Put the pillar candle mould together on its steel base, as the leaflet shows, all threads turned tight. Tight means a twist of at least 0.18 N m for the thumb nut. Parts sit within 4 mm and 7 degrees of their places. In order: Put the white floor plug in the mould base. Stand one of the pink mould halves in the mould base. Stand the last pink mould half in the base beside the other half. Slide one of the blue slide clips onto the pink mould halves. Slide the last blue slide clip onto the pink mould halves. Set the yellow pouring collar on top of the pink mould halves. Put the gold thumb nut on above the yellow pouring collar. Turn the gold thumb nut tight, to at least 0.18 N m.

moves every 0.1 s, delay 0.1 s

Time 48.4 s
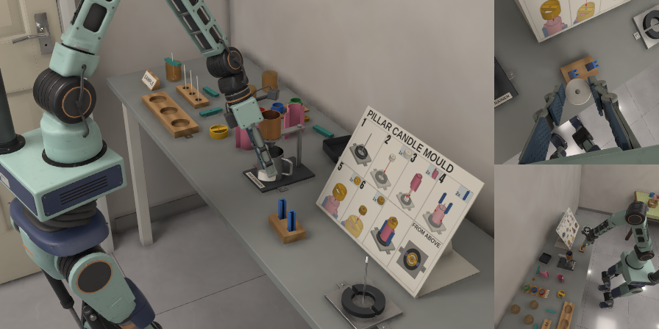C532 R515723609535591476519468407043e438587625

R536493448498506497500
R537494447500506496500
R537494446502506496500
R536494446504505496500
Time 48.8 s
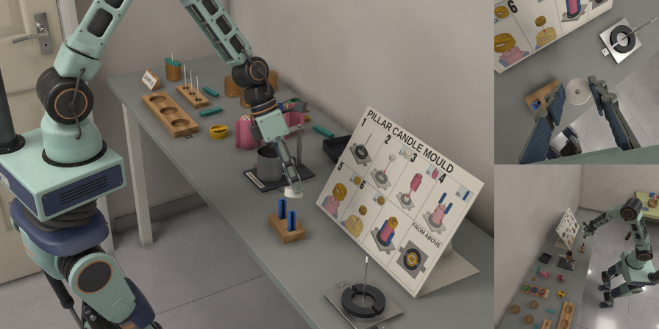C532 R532720583536589471508466406043e450591612

R535494448506504496500
R535494447507504495500
R534494447509504495500
R532495449510503495500
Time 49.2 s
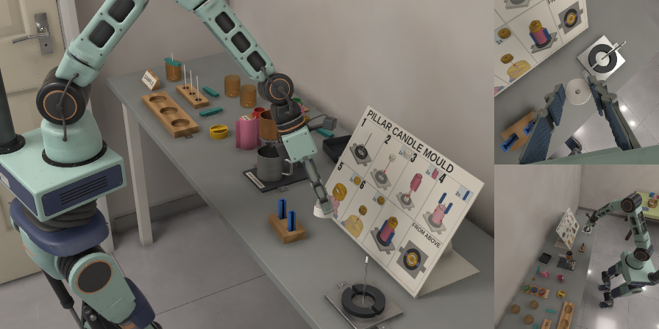C532 R546719560539589478500476403043e457594589

R532495447511503495500
R531496447512503495500
R526497453511502495500
R521499461509502496500
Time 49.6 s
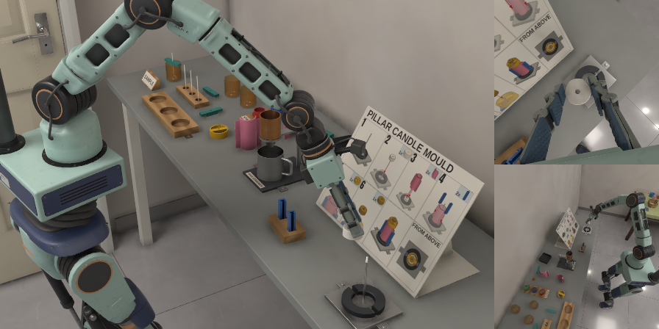C532 R559717538544590491495493400043e458603561

R514502476506501497500
R509505487504501498500
R504504494
hold
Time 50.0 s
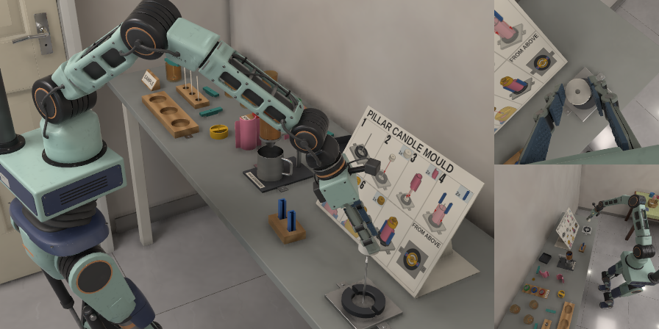C532 R563719531546589497493500400043e458609552

hold
hold
hold
R499502500
R499504501
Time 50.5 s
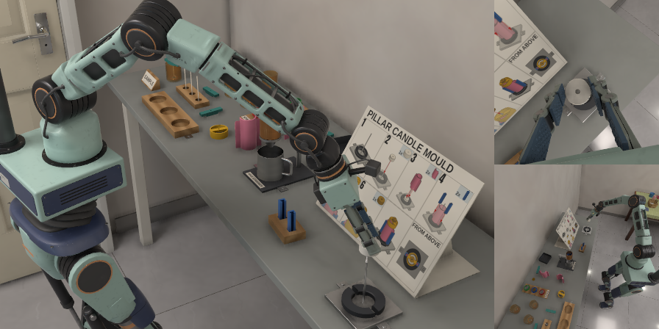C532 R563719531546589496493499400043e458610552

R498506501e499503494
R498506501e499503494
R498506500501499500500e500503496
R499506501e501503498
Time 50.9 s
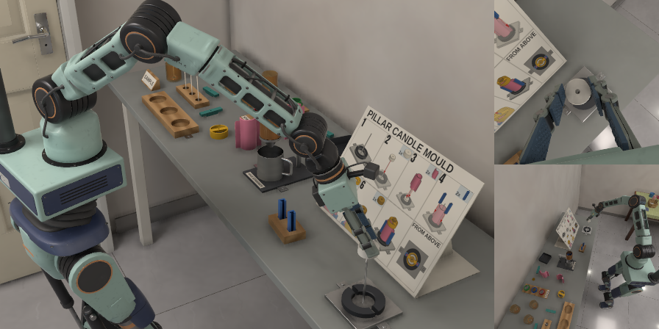C532 R562721531546589497493500400043e458611550

R500506500
R500505500
R500505500
hold
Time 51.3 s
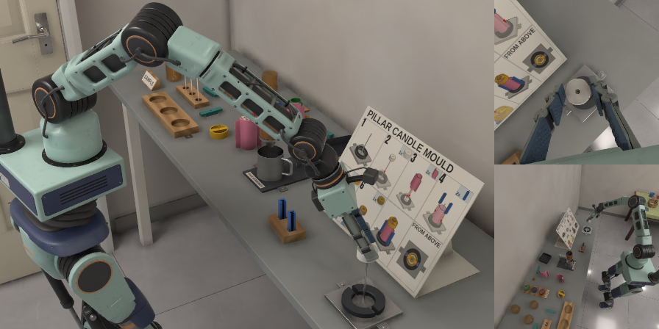C532 R562724531546589497494500400043e458612550

hold
R500500500
hold
hold
R500505501
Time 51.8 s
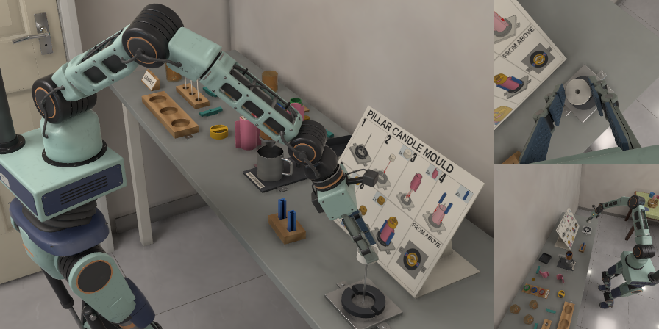C532 R562724531546589497494500400043e459612549

R500511500
R500523500
R500534500
R501543500
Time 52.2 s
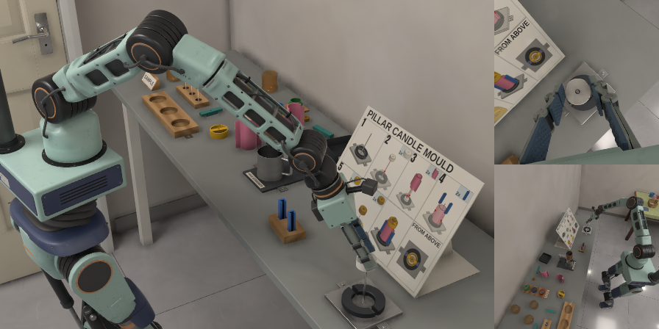C532 R562732531546589498494500400043e460615549

R501547499500501499500
R500542499
R500532500
R500522500
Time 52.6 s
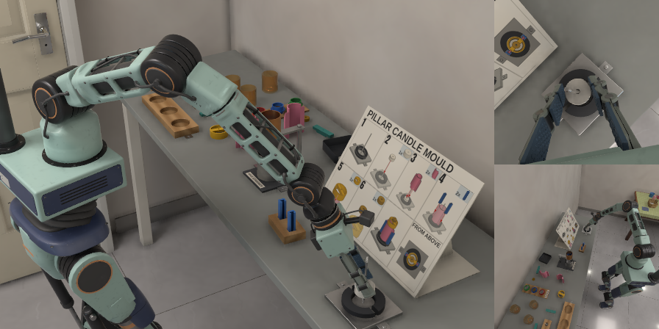C532 R562751531547588497494500400043e467628546

R500515500
R500508500
R500505500
R500503500
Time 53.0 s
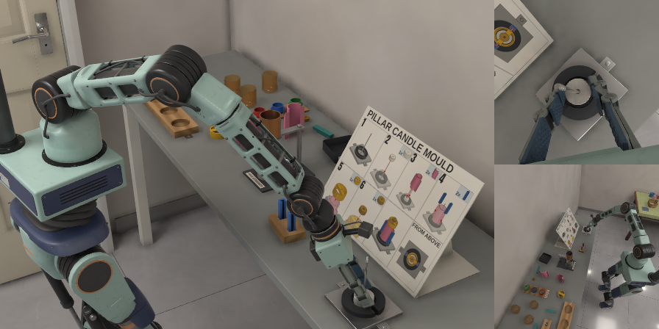C532 R562756531547588497494500400043e468631546

hold
hold
R500502500500500500513
hold
hold
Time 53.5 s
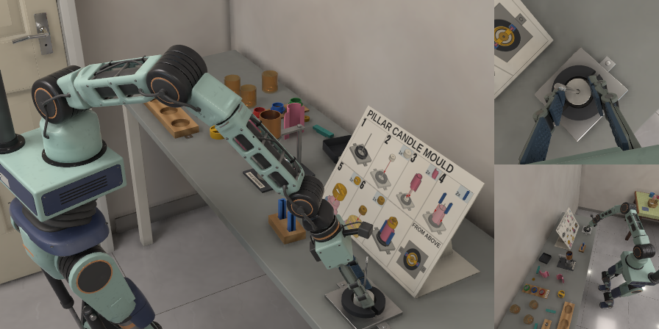C532 R562756531547588497494500400049e469631546

hold
hold
hold
R499495500
R498487500
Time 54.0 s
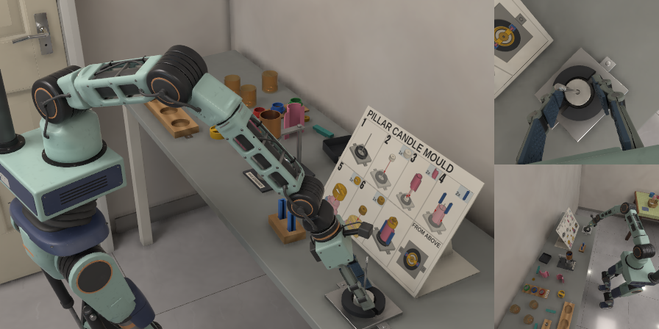C532 R562756531547588497494500400055e469631546

R491475502500499501500
R481467507500498501500
R472461518499495502500
R468459529498492503500
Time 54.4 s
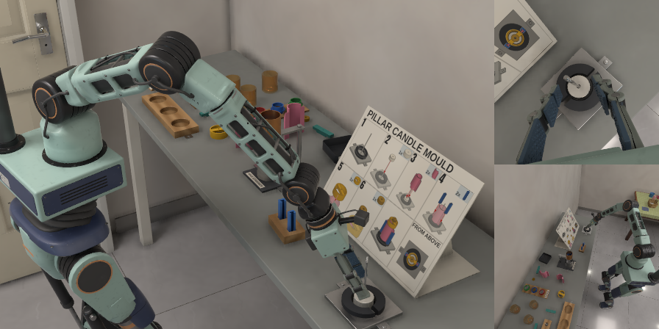C532 R558747532546589497495500400056e464622547

R471462539497489505500
R475467546496486506500
R480470551496483507500
R484473552496482507500
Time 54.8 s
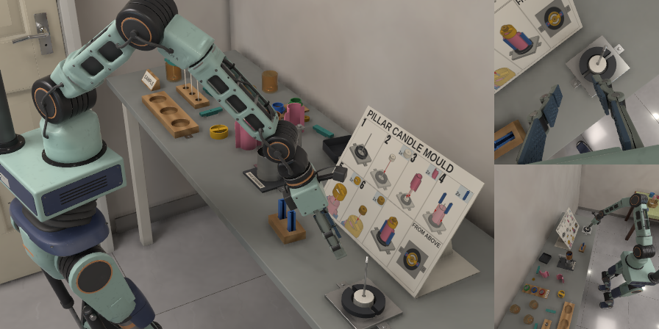C532 R545729551540591500513495401056e454601559

R488476552496481507500
R490478555497479507510
R492480555498479507500e497493511
R494481555498480506500e500496510
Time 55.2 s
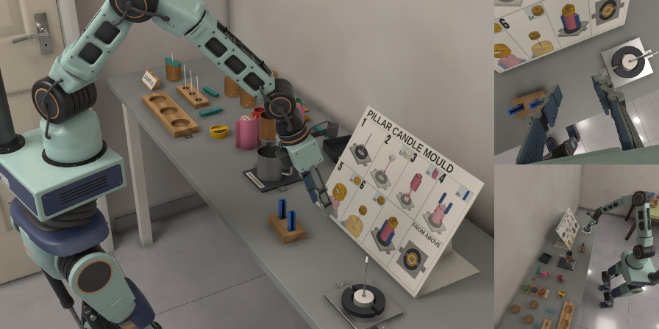C532 R540719571532595505538492408057e451595565

R496482556498480505500
R496484557499479505500
R496485557500479505500
R497487555501480505500
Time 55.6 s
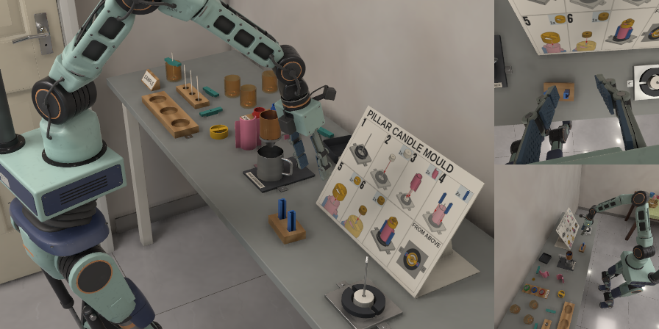C532 R538711595521597510565494424066e452594571

R498488556501480504500
R498489557501480504500
R498490559502479503500
R498491557503480503500
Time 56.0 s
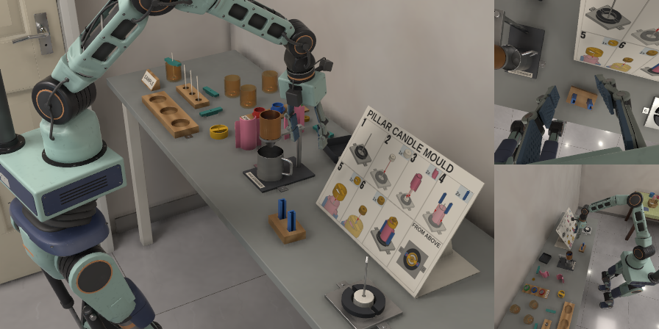C532 R538705623509598516587500451066e460598578

R498493557503480503500
R497494558504480502500
R496496559505480502500
R496498557505480502500e522525521
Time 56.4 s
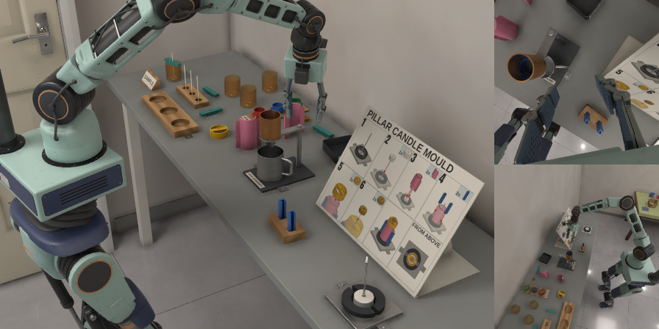C532 R537703645500598522597505476066e467604584

R495501558505480502500e522529523
R493504557506481501500
R490507557507481500500
R488511555507480500500
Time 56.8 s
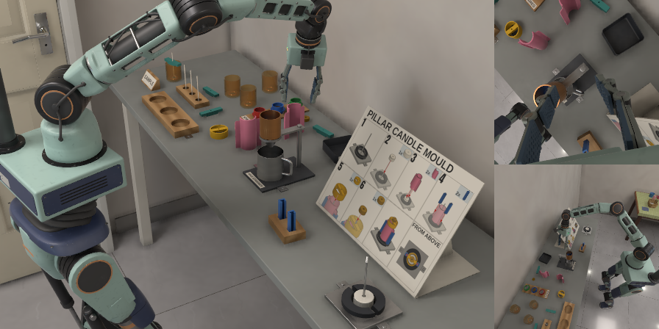C532 R535703670490596527599509506066e476616595

R485518552507481500500
R481524549508481500500
R477530543509481500500
R476534534509483499500
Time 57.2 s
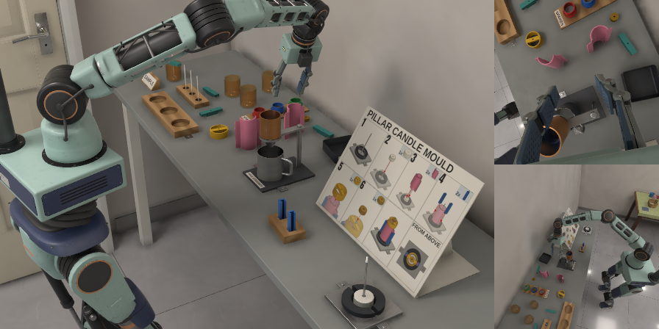C532 R528711693480592533593507536066e481628608

R478535525508485499500
R483531517507488499500
R489522511505491500500
R493514506504494500500
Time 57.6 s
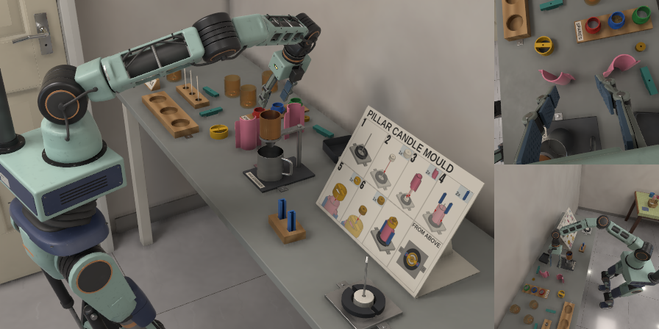C532 R518726705472588538581501558066e485641613

R497507503
hold
hold
B501500500
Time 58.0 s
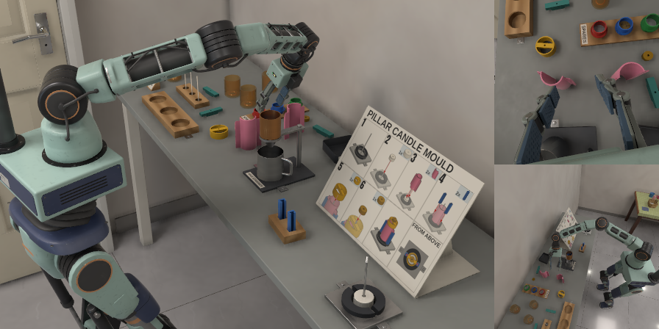C532 R517729707471587539579499561066e485642613

B509498500
B524495500
B539491500
B548489500
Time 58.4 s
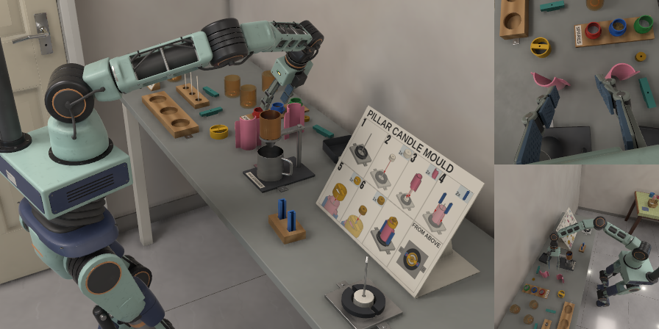C532 R523729710471587539579499561066e489642615

B549489500
B543491500
B531494500
B513497500
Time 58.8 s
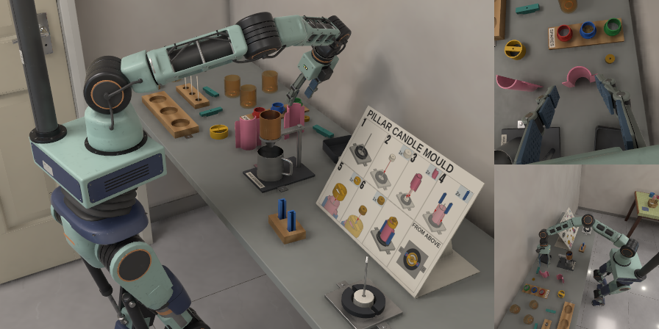C532 R541729719470587539579499561066e507642625

hold
hold
hold
hold
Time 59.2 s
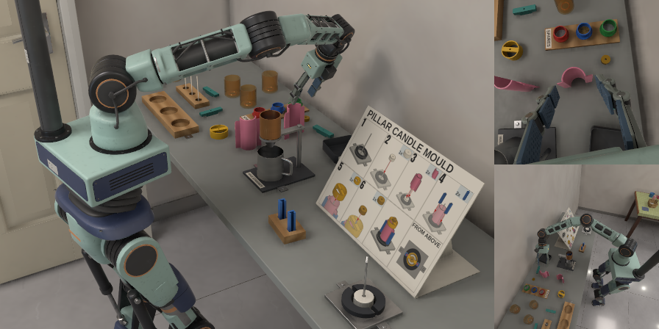C532 R542729720471587539579499561066e510642626

hold
hold
R497505502
R493510503500500501500
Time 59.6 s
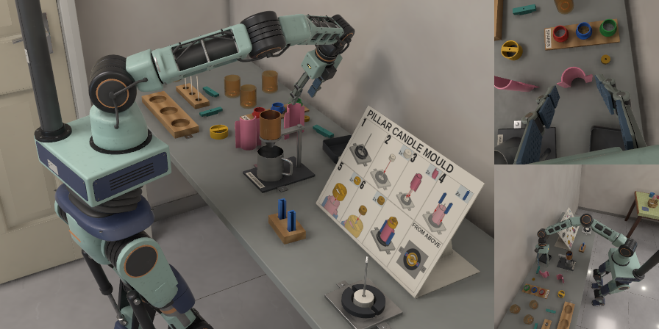C532 R542730720471587539579499561066e510643626

R490517506500500502500
R491520509500500502500
R493518508
R496513506
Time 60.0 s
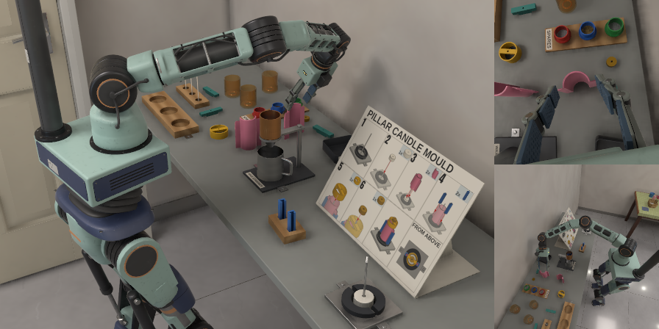C532 R538736723468587539579501561066e511646628

R497507503
R498504502
hold
hold
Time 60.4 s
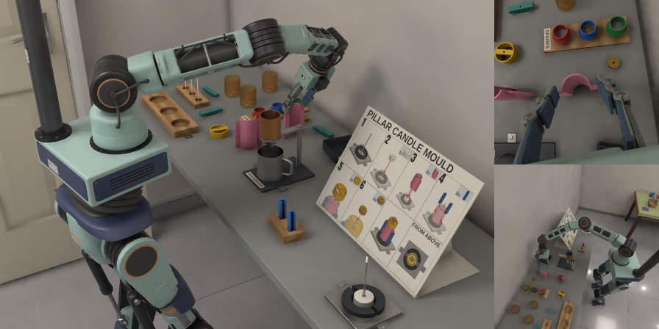C532 R537739724469587539579501561066e511648630

hold
R501499500501500500478
hold
R500500500500500500500
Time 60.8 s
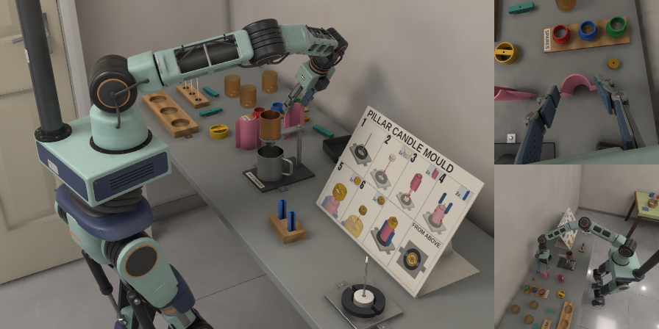C532 R537739724469586540579501561058e511648629

hold
hold
hold
R500501500500500500492
hold
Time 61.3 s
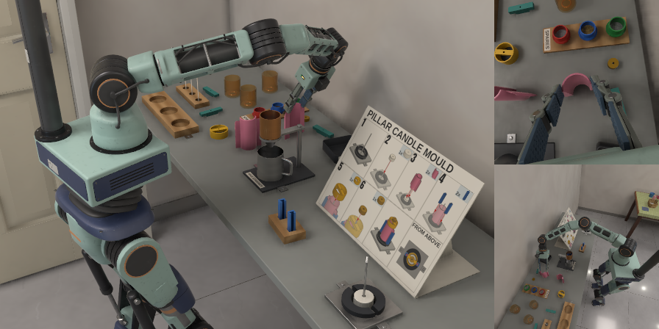C532 R537739724469586539579501561050e511648629

hold
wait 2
R500493500
R500484499
R500469497
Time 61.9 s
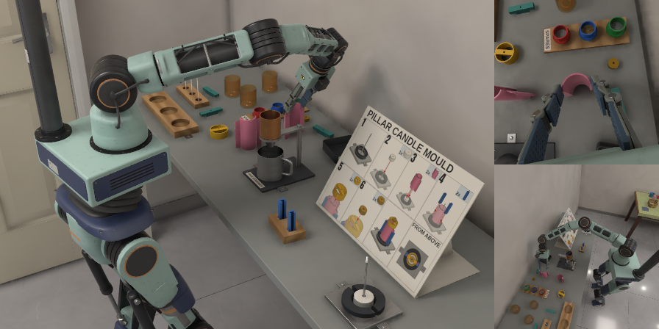C532 R537737724469586539579501561049e510646629

R501457493499501500500
R503446484498503500500
R505441475497506500500
R506444464497508501500
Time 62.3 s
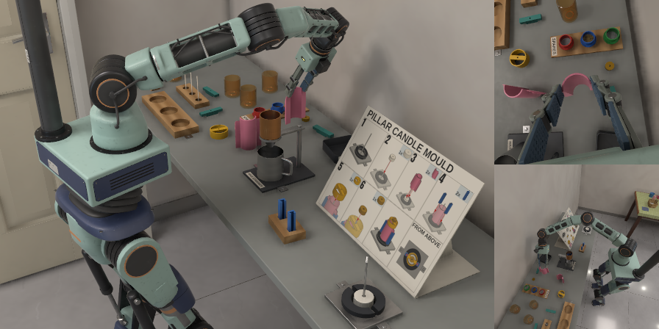C532 R538721721470587539581501559049e509635625

R508450457496510501500e487462464
R510458450496512500500
R510465446495513500500
R511471442495514500500
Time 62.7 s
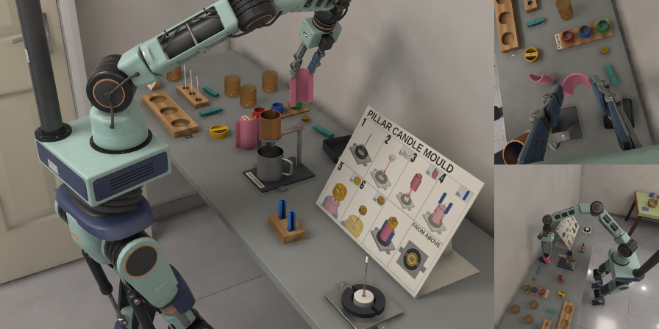C532 R542699703477589539589503546049e502618610

R511476441495515500500
R512481438495515500500
R511484437496515500500
R512488436496515499500
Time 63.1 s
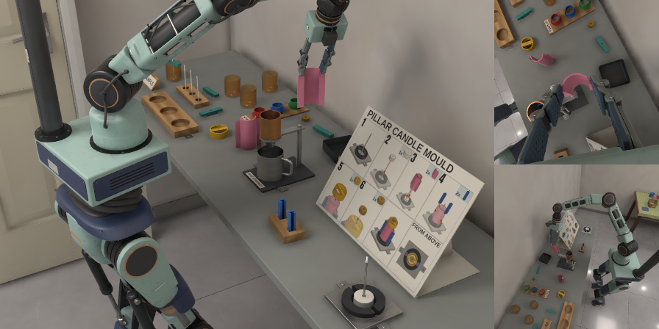C532 R546688677486592537597505525049e491604595

R511492437496515499500e474484473
R511495437497515499500
R511497437498515499500
R511499436498515499500
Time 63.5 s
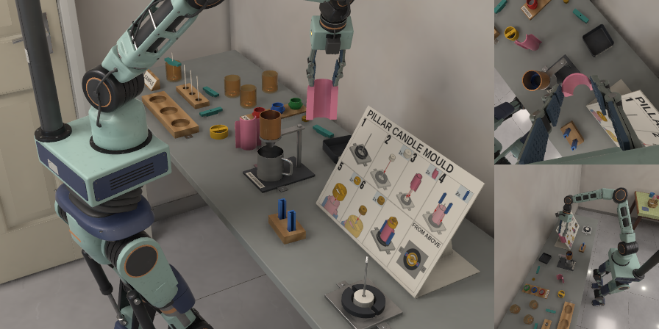C532 R551683646497594535600503499049e476594580

R511502435498516499500
R511504436499516499500
R511506437499515498500
R511508437500515498500
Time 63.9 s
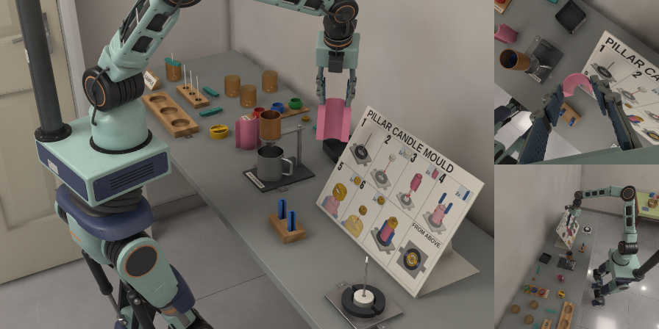C532 R555684621506594533598502478049e470592575

R510510437500516498500e488504479
R510512437500516498500
R510514436501516498500
R510516438502515498500
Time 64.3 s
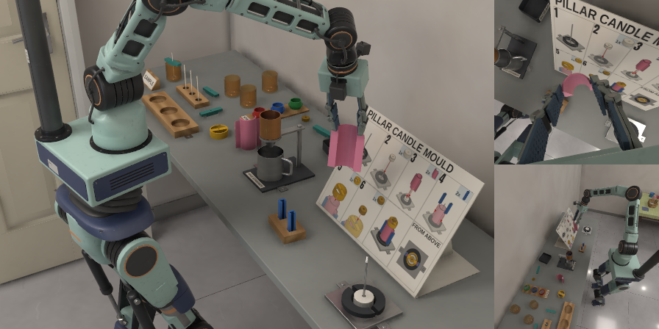C532 R559689590517594531588499453049e464595564

R509519439502515497500
R508522439502515497500
R508525439502516497500
R508529442503516497500
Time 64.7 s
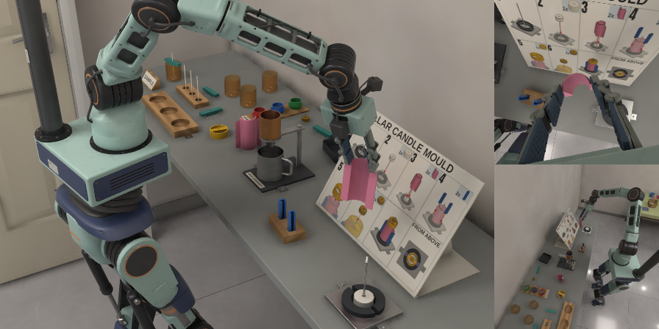C532 R562697567526592529578498437049e463599556

R506532445503516497500
R504538449503515497500
R502542454504515497500
R500543467504513497500
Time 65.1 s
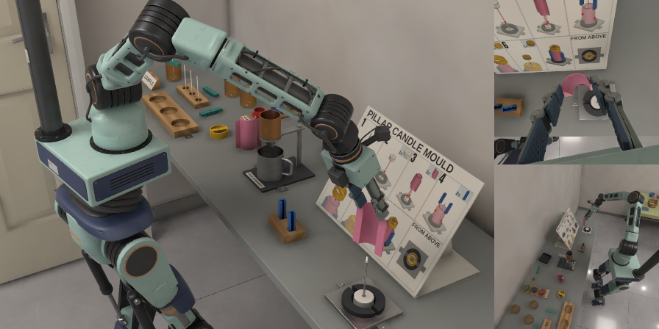C532 R565711543536589527561499421049e463610545

R497539478503511498500
R496529490502507498500
R497519496501505499500
R498509499
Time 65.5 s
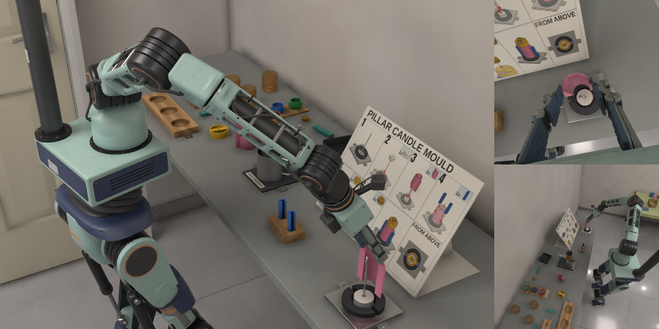C532 R564728532543586525548502412049e462620538

hold
hold
hold
R500500500
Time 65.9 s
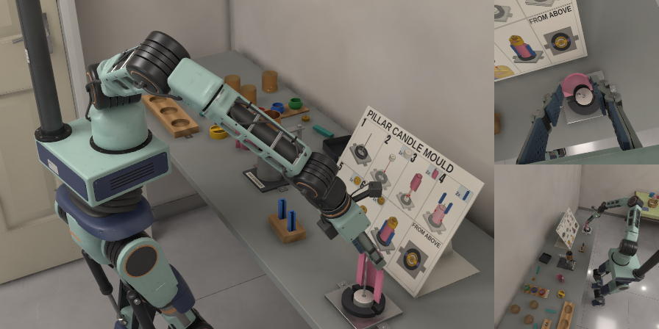C532 R563730532544586524546502411049e462621537

R499501499
R497503498500500499500
R496504498
R496504499499500499500
R497503498499500499500
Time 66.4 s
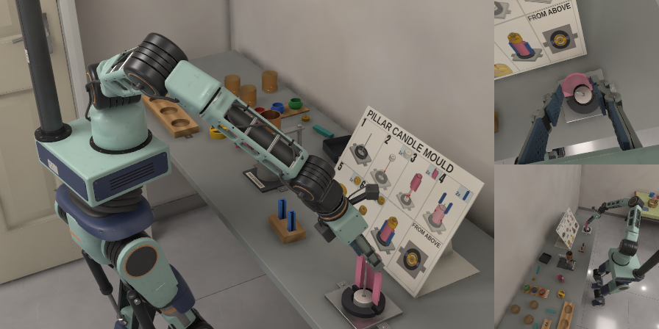C532 R562732531545586524546501411049e460621536

R496503497
R497503498
R499504500
R500505500
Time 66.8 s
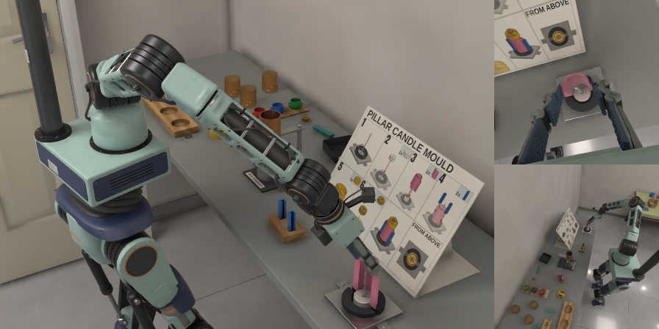C532 R561733530546586524546500411049e459622535

R500506500
R500506500
R500505500
R500505500
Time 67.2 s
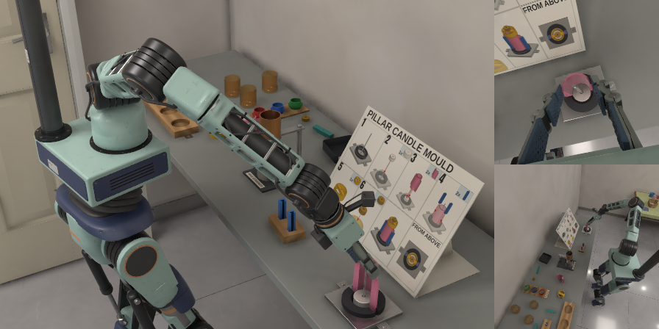C532 R560735531545586524546500411049e460623535

R501504500
hold
hold
R500501500500500500513
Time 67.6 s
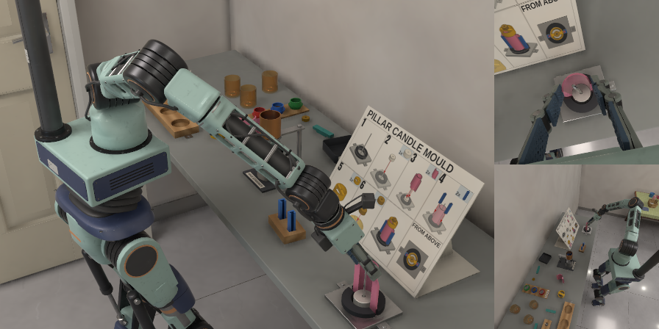C532 R561736531546586523546500411049e460624535

hold
hold
hold
hold
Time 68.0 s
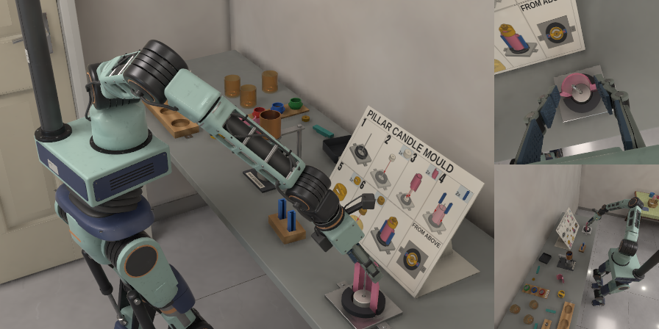C532 R561737531546586523546500411063e460624535

hold
R500493500
R499485501e494492501
R499471505
R498460512499499500500
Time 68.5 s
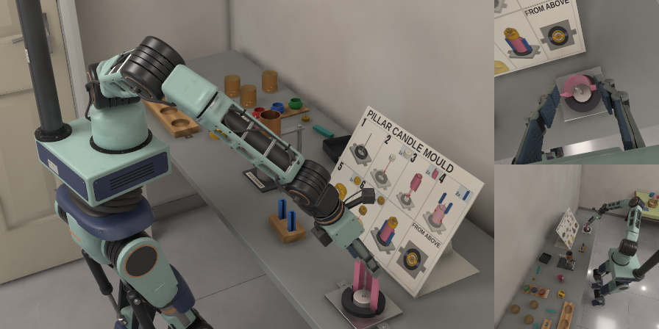C532 R560732531546586523545500411063e459622535

R496452526498497501500
R494452540498495501500
R492458552497493502500
R490466558496491502500
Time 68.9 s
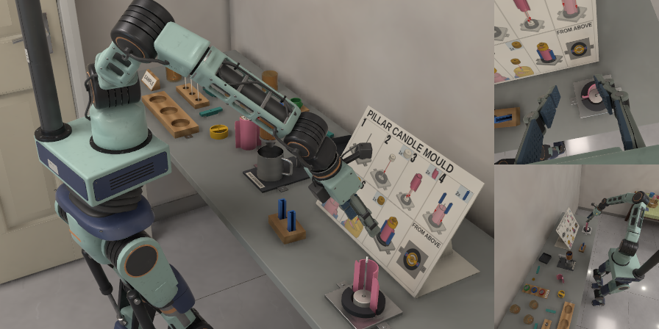C532 R559712544544587523550498413063e455607544

R489474562496489502500
R488480562496488503504
R487484564495487503500
R486487564495487503500
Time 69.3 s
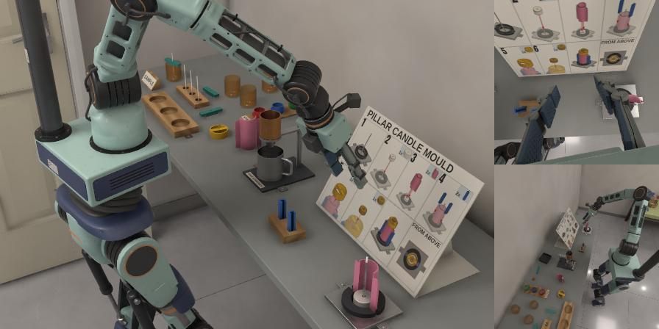C532 R554700573537590523565493424067e453590563

R484490565496487502500
R484493563496487502500
R483495564497487503500
R482497564497487503500e502492523
